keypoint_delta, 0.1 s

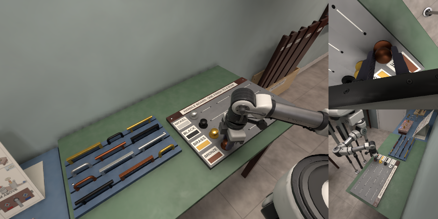R 206 565 350, -1 100 0, -1 0 -100, 33. Base. Camera 613, -6 71 70, 100 8 0

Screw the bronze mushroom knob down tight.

R500499500474500508525500492 B500500500
